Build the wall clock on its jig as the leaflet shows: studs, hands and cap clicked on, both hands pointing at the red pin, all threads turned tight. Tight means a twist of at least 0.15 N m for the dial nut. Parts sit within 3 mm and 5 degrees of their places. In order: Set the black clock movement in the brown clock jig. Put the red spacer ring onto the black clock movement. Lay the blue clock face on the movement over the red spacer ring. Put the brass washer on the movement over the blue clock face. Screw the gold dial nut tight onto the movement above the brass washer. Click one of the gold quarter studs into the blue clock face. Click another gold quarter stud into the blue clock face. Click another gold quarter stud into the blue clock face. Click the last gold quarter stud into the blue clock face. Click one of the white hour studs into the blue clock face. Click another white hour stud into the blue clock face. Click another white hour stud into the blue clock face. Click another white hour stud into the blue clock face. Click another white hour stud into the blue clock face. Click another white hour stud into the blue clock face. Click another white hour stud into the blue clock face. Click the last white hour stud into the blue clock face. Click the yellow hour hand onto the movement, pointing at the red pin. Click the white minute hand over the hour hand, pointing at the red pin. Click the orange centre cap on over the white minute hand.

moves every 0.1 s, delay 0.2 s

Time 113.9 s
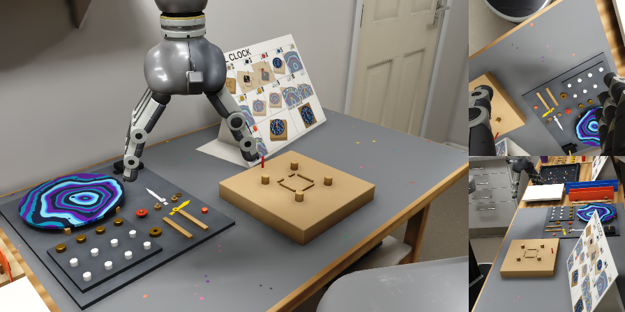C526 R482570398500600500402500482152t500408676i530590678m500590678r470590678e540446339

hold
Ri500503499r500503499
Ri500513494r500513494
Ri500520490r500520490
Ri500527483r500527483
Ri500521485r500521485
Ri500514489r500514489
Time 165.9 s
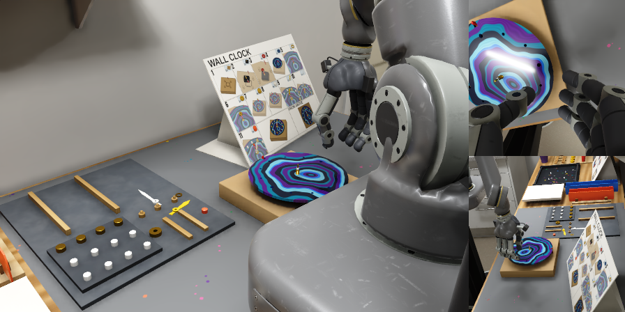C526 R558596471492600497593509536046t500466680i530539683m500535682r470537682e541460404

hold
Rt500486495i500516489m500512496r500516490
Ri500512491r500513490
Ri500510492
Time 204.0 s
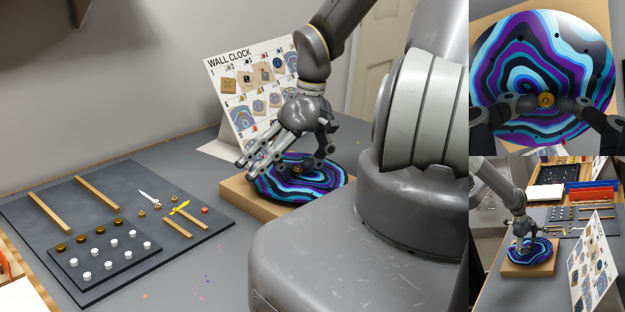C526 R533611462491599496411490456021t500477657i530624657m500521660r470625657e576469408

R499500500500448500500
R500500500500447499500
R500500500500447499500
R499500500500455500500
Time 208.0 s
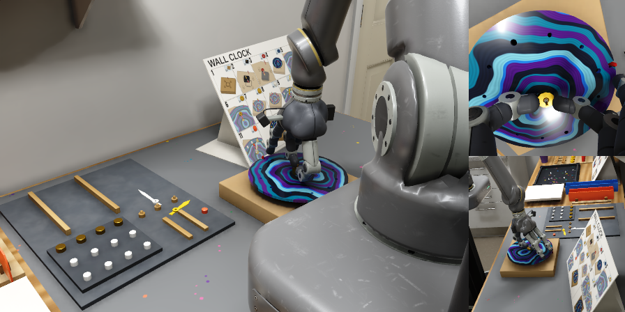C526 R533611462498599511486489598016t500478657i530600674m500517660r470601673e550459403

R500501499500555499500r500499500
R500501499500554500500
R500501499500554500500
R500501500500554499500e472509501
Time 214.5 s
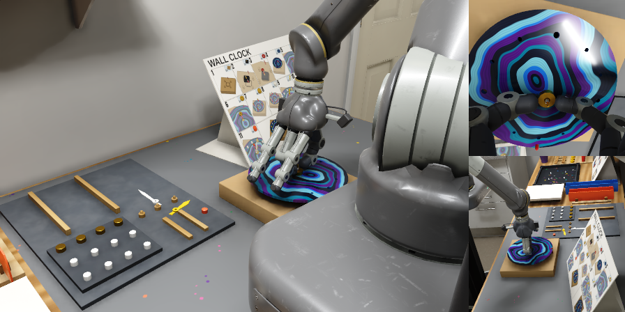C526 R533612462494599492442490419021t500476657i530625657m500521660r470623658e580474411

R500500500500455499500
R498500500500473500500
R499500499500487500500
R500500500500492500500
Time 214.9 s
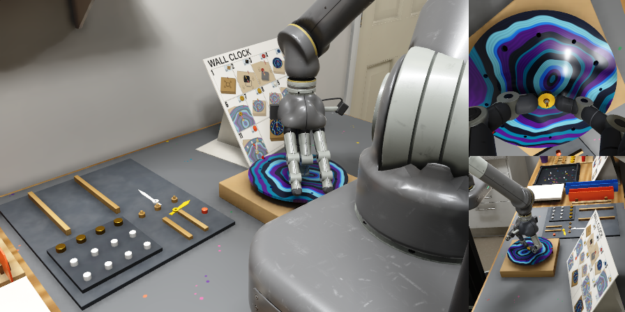C526 R534612462502599490515490402021t500476657i530625657m500521660r470623658e581477413

R500500500500492500500
R500500500500492500500e503503501
R500500500500492500500e507506501
R500501499500492500500e514512502
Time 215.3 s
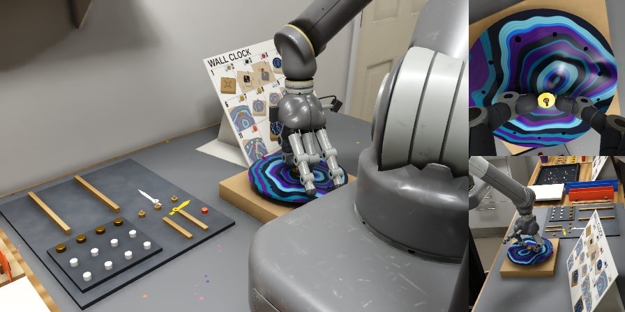C526 R534612462503599490532490406021t500476657i530625657m500521660r470623658e581477413

R499502497499491500500e532530505
R500500499500493500500t500505500m500495500e543542504
R502499502t500500501e528529501
Rm500495500e509510500
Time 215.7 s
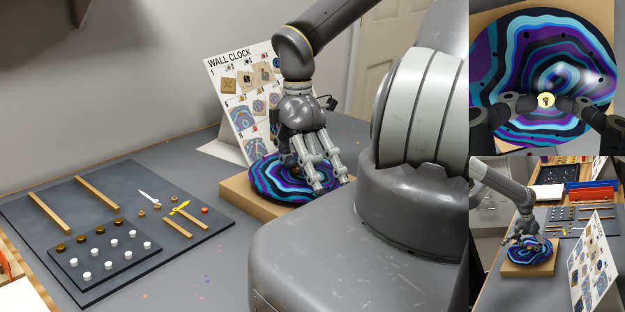C526 R533612461505599490545489412021t500476658i530625657m500521660r470623658e594489415

Rt500501499i500499501m500499499r500501499
Rt500503498i500495505m500496497r500498501
Rt500504498i500493506r500494505
R500500500500505500500i500493506r500493506
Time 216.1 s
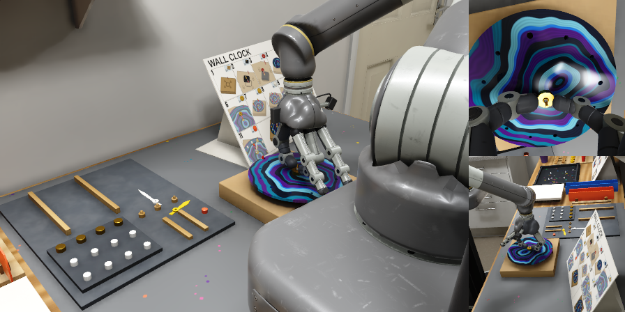C526 R534612461505599491546490412018t500477658i530625657m500518660r470623658e596492414

R500500500500520500500i500492506r500495504
R500500500500536500500i500492506r500497502
R500501500500546500500i500492506r500497502e487480496
R500501499500552500500i500492505e468461494
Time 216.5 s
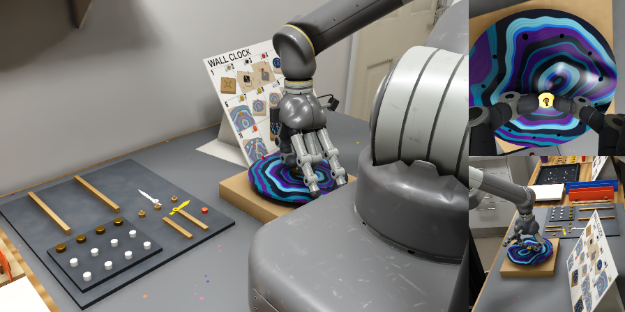C526 R534612461503599490534490406017t500478657i530617664m500518660r470614666e596491414

R500501499500555500500i500495503m500495499r500497502e457456492
R500500499500556500500e456461491
R500500500500555500500i500496502r500496502
R500500501500553500500e481483493
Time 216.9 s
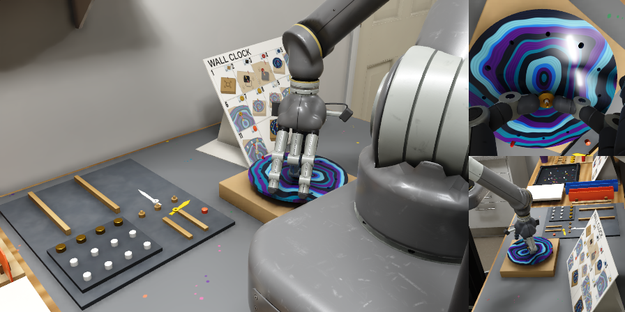C526 R533612461495599491450490414016t500478657i530607670m500518659r470610668e580474411

R501500500500551500500i500496502r500497502
R501501500500551500500i500496502r500495503
R500501500500551500500
R500501500500552500500r500498501
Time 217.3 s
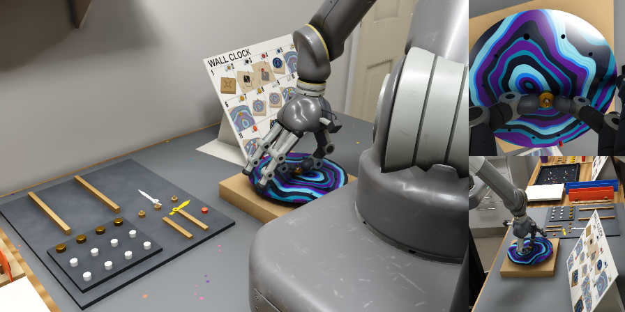C526 R533612462490599497406490468016t500478657i530603672m500518660r470607670e574469408

R500501500500552500500r500498500
R500501500500551500500
R500501500500551500500r500497501
R500501500500553500500
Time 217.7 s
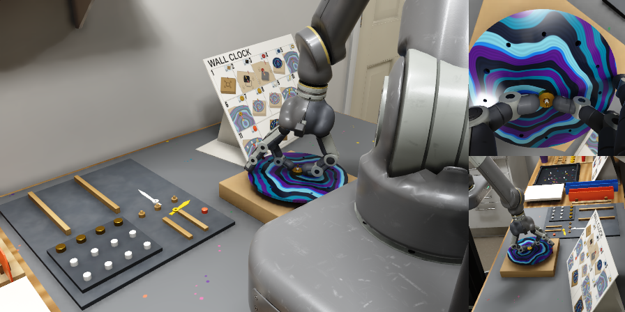C526 R533612462491599505411490545016t500478657i530601674m500518660r470603673e564463406

R500501500500554500500
R501501500500555500500
R501501500499556499500
R500501500499557499500
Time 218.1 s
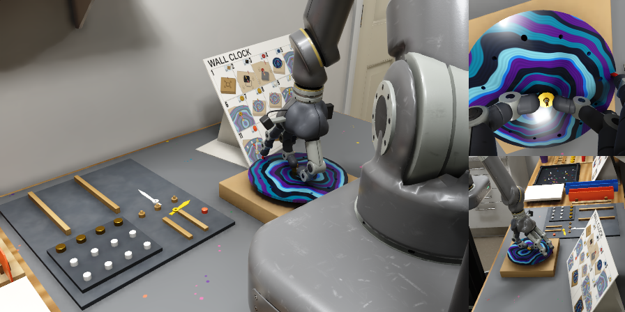C526 R533612462497599511482489598016t500478657i530601673m500518660r470600674e544459403

R500501500500557499500
R500501500500557500500
R500501500500557500500e469509499
R500501500500556499500
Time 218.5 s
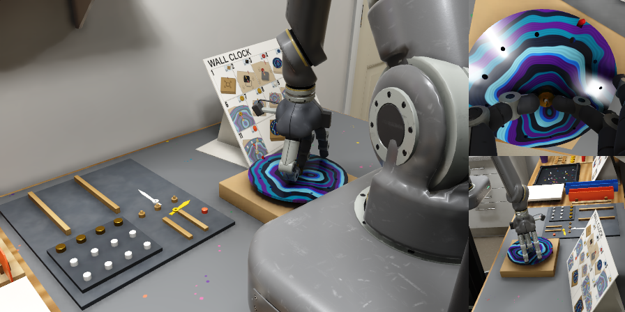C526 R534612462505599509554490583016t500478657i530600674m500517660r470600674e531460402

R500501500500554499500
R500501500500548500500
R500501500500537500500
R500501500499519500500
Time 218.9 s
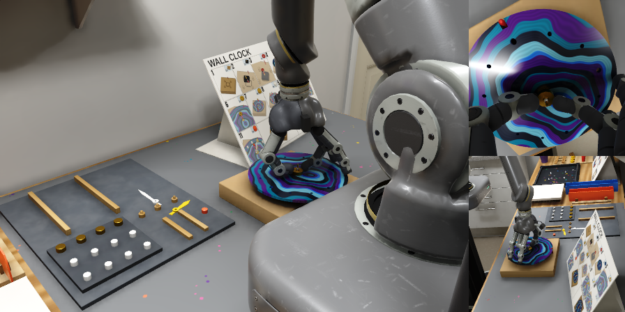C526 R534612462510599502599490513017t500477658i530600674m500518660r470600674e518464402

hold
hold
R500501499500507498500
R500502500500515498500t500508497i500503498m500488494r500504498
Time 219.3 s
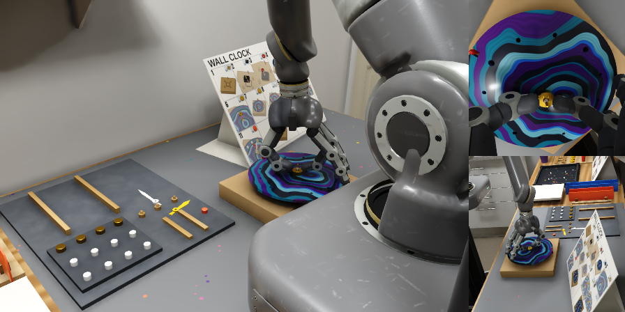C526 R534612462510599497597490478017t500478657i530600674m500518660r470600674e514467402

R500502500500517499500t500513494m500480488
R500501500500518499500t500517491i500501500m500473482r500501500
R500501500499518500500t500517491i500496502r500496502
R501501500499518500500t500518491i500494503m500472482r500494503
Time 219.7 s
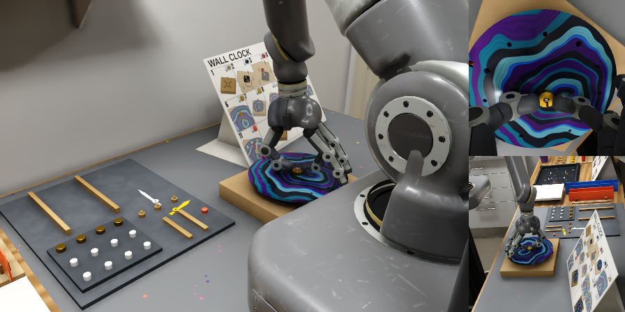C526 R534612462511599496592488462016t500479657i530602672m500517660r470602672e510468402

R501501500500518500500i500494503r500494503
R501502500500518500500i500496502
R501502499500518500500e497504503
R501502499500518499500
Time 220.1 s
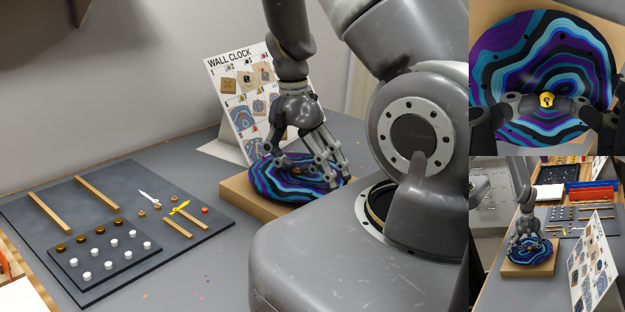C526 R533612462509599493578488438015t500479658i530598675m500518661r470598675e507471403

R501502499499518499500
R501502499499518500500
R501502499500518500500
R501502499500518500500
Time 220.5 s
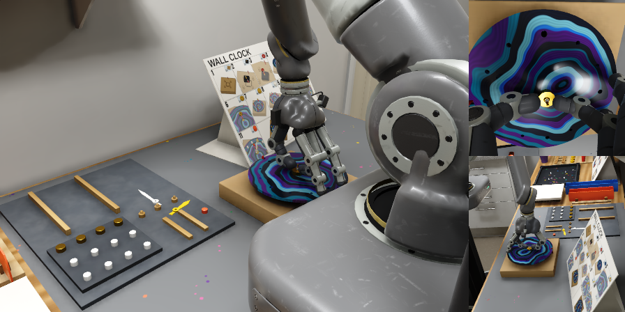C526 R533612462507599490558488420015t500479658i530596676m500518661r470596676e505472403

R501502499499519500500
R501502499499519500500
R501502499500518500500
R501502499500518500500
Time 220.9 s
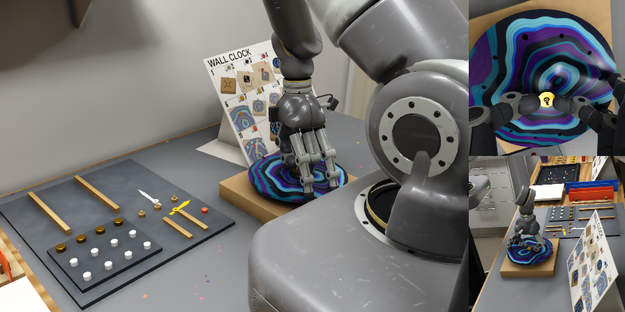C526 R533612462504599488531488406015t500479658i530596676m500518661r470596676e503475404

R501502499499519500500
R501502499499519500500
R501502499500518500500e498503501
R501502499500518500500
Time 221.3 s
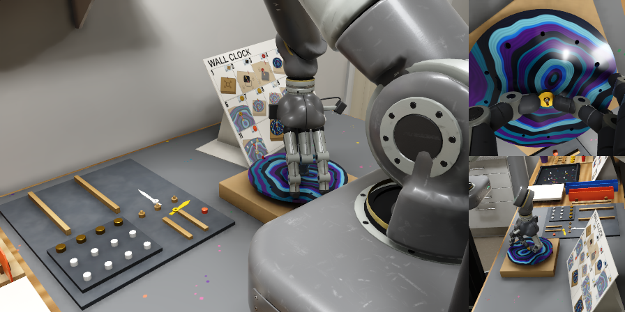C526 R533612462500599488505488401015t500479658i530596676m500518661r470596676e501477404

R501502499499519500500
R501502499499519500500
R501502499500519500500
R501502499500519500500
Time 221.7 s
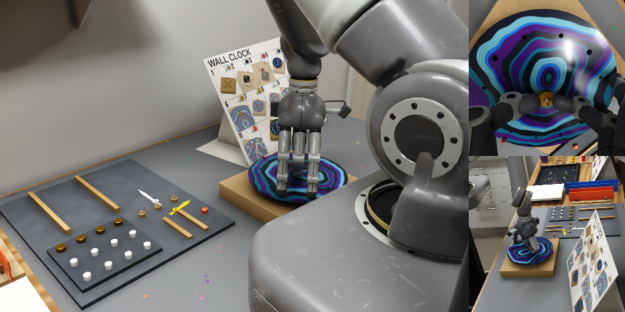C526 R533612462497599488478488403015t500479658i530596676m500518661r470596676e500478404

R501502499499519500500
R500502499499518500500
R500502499500512500500
Rt500517490i500499500m500471479r500499500
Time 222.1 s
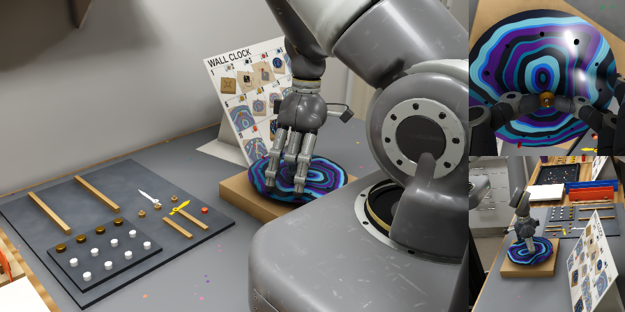C526 R533612462494599489456488411015t500479658i530596676m500518661r470596676e498479404

hold
hold
Rt500509495m500484491
Rt500500501m500499500r500501500
Rt500498500m500501500
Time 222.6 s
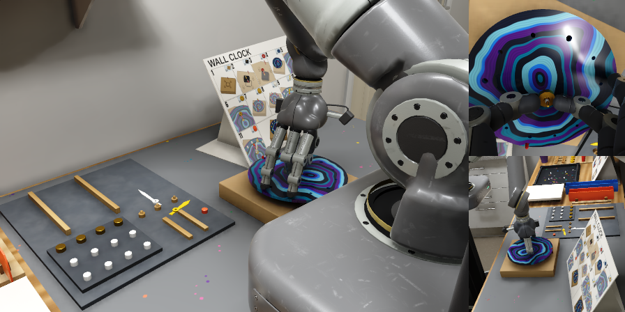C526 R533611462494599490448488415016t500479658i530594676m500518661r470595676e498480404

Rt500497500m500503500
Rt500496500m500504500
hold
hold
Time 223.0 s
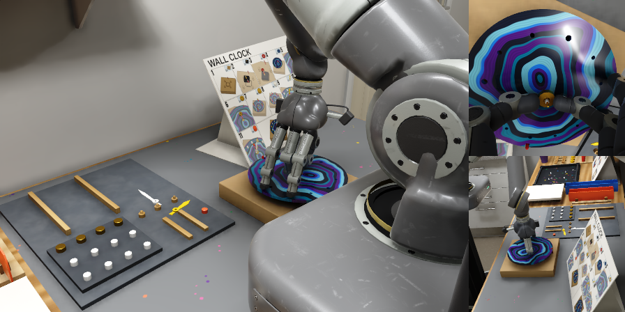C526 R533612462493599490447488416018t500478658i530595676m500519661r470596676e498480404

Rt500500499
R500497500t500501500
R500490500
R494484498500496500500i500510495r500509495
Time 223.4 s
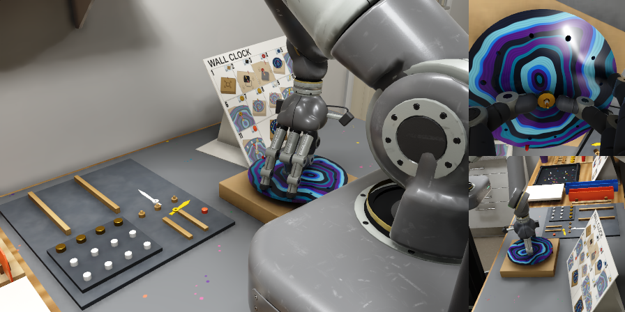C526 R533612462493599490447488416024t500475658i530595676m500522661r470596676e498480404

R483480494500490500500i500516491m500499499r500517491
R466485489500481499500i500521488r500520488e493483476
R451497485501472499500i500518488r500516489
R443506482501467499500t500501499i500514489m500497499r500513489
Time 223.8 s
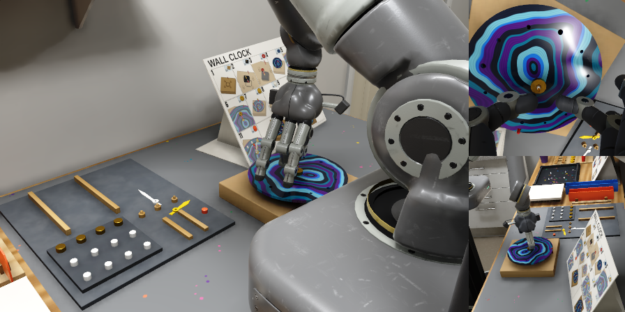C526 R528605460494599490456488411023t500476658i530606670m500522661r470608670e497475400

R440509481501466499500t500503498i500505496m500494497r500505496
R440509481501467500500t500501499i500505496m500498499r500505496
R441509481501467501500t500504499i500498502m500495498r500499501
R441509481501466501500t500500501i500502499m500500501r500502498
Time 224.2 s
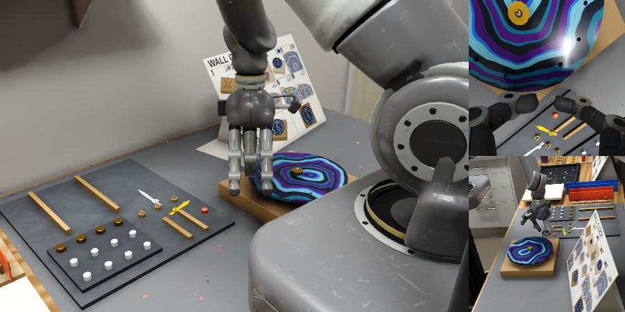C526 R500608451501600490510490401017t500477657i530623659m500518659r470622659e488472386

R441509481501466501500t500501501m500502502r500502498
R441509481501467501500m500503502
R441509482501467501500i500501499
R442509482501467501500m500501500
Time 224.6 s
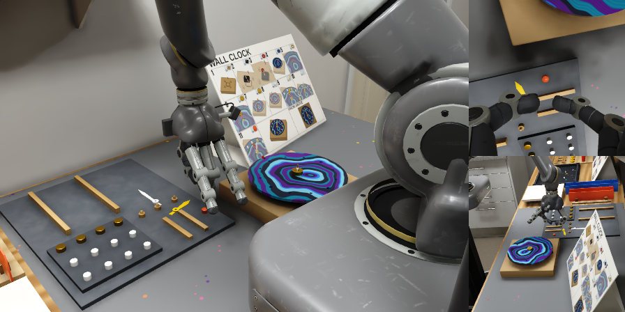C526 R477611444505600493553492416017t500478658i530624657m500518660r470624657e483473380

R443509481501467502500
R451508483501471502500
R461506488501478501500e493507497
R472504491500484501500e496505500
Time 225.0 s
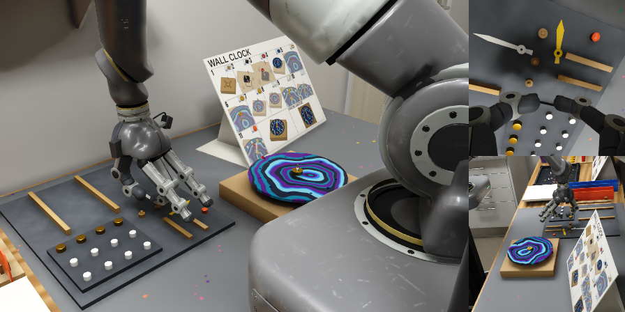C526 R452615436506600497588493452018t500478658i530625657m500519660r470624657e477476374

R482503494500489501500
R489502496500494501500
R494501498500497501500
R497500500
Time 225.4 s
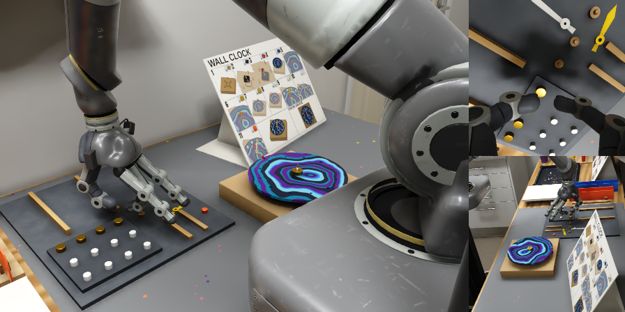C526 R441617432506600499596494474018t500479658i530625657m500519660r470624657e474480372

hold
hold
R501500500
hold
R500503500
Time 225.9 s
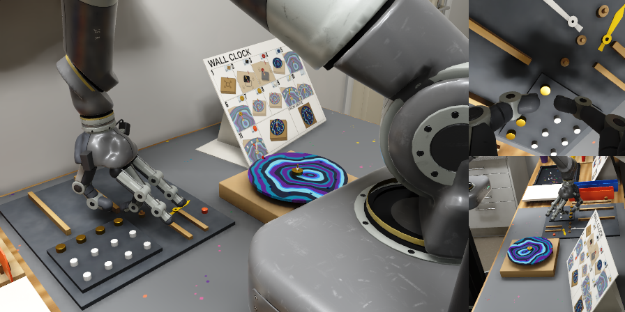C526 R440617432505600499597495475018t500479658i530625657m500519660r470624657e474480372

R500509500
R500514500
R500514499
R500511499
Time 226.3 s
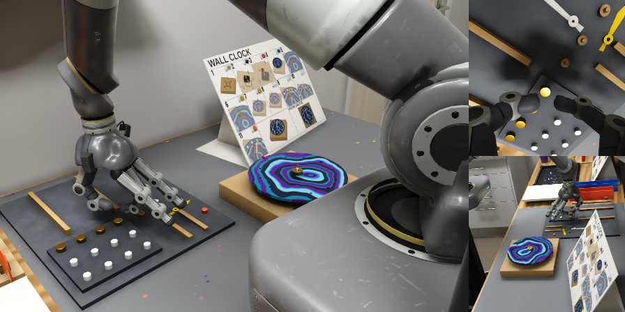C526 R440619432505600499597495475018t500479658i530625657m500519660r470624657e473481373

R500506500
R500503500
hold
hold
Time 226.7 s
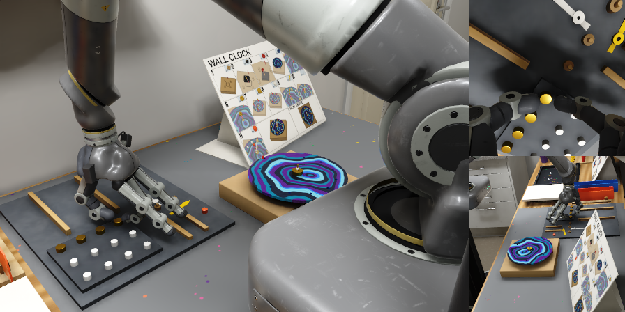C526 R440624432505600499597495475018t500479658i530625657m500519660r470624657e472484374

Rt500505500m500496500
Rm500495500
Rt500505500m500495500
Rt500501500m500495500
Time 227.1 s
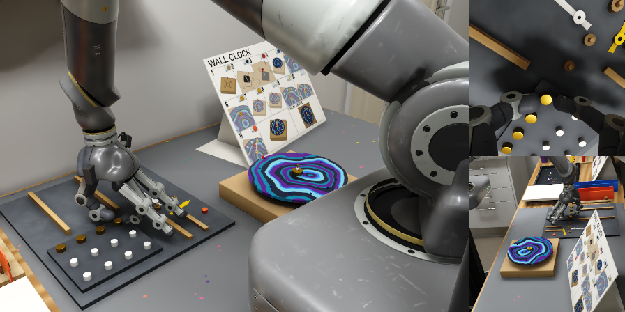C526 R440624432505600499597495475012t500481658i530625657m500517660r470624657e472484374

R501500500t500500498i500499501m500497498r500499501
Rt500502498i500494505m500495497r500494505
Ri500493506r500493506
Rt500504498i500492506m500495498r500492506
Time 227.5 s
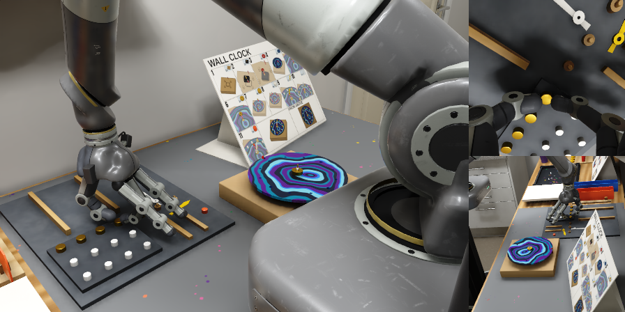C526 R440624432505600499597495475010t500481658i530624657m500515660r470624657e472484374

Ri500492506r500492506
Ri500492506r500492506
Ri500492505r500492505
Ri500492505r500492505
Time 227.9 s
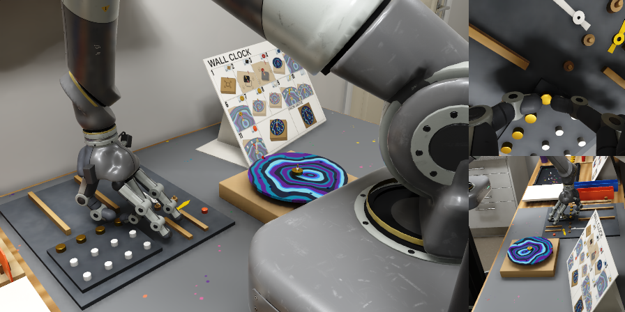C526 R440624432505600499597495475010t500482658i530614665m500515660r470614665e472484374

Ri500492505r500492505
R500500500i500492505r500492505
R500498500i500492505r500492504
R500496500r500493504
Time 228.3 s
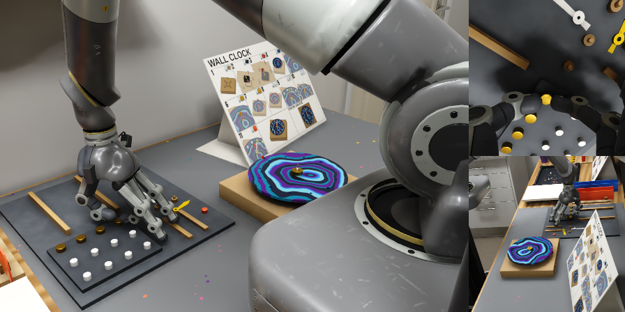C526 R440624432505600499597495475010t500482658i530605671m500515660r470605671e472484374

R501492501t500504498i500496502m500494497r500494503
R504488502
R514484507
R527483514500499500500i500498500
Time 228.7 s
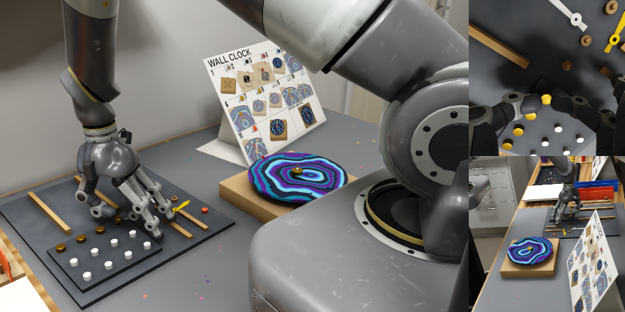C526 R440621432505600499597495474010t500482658i530598675m500515660r470596676e472483374

R540485521
R548487525i500497501
R551488527
R552489527500499500500
